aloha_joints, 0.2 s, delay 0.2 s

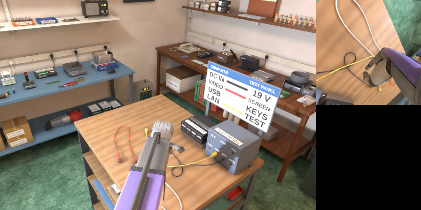R joints -3 87 134 5 -64 -142, 766 21 114, 76 -29 -58, -37 55 -75, 0, tips 16 37 120, 17 59 121, 6 35 84, -8 31 76, -17 31 67. Torso joints 702. Base. Camera -7 -96 825, 84 19 -50, 23 -97 2
[-0.048, 1.519, 0.134, 0.089, -1.121, -2.474, 0.00, 0.016, 0.037, 0.120, 0.017, 0.059, 0.121, 0.006, 0.035, 0.084, -0.008, 0.031, 0.076, -0.017, 0.031, 0.067, 0.702, 0.000, 0.000, 0.000]

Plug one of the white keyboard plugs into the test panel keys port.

[0.011, 1.476, 0.189, 0.631, -1.384, -2.695, 0.08, 0.014, 0.029, 0.122, 0.015, 0.067, 0.122, 0.006, 0.036, 0.087, -0.009, 0.031, 0.079, -0.018, 0.033, 0.071, 0.702, 0.000, 0.000, 0.000]
